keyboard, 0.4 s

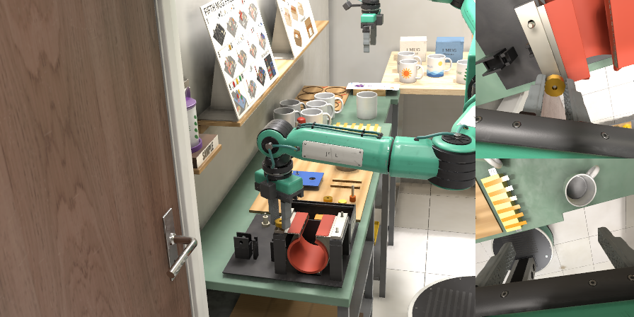R 452 541 2246, 0 100 0, 39 0 92, 110. L 51 704 1258, 1 100 1, 68 0 -73, 25. Base. Camera 849, -3 39 92, 100 7 0

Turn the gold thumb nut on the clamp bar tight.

L> w1 e25 x4
